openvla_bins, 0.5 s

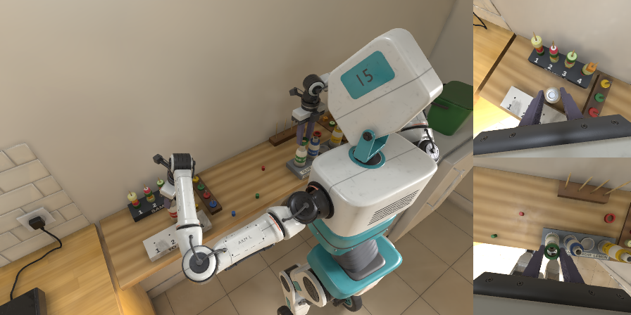R 284 -76 1147, 4 70 71, 84 -41 35, 39. L -248 161 1025, -31 56 77, 38 -67 64, 42. Base. Camera 921, -4 -70 -71

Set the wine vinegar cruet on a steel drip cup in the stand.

128 128 128 128 128 128 58 128 129 129 128 128 128 3 128 128 128
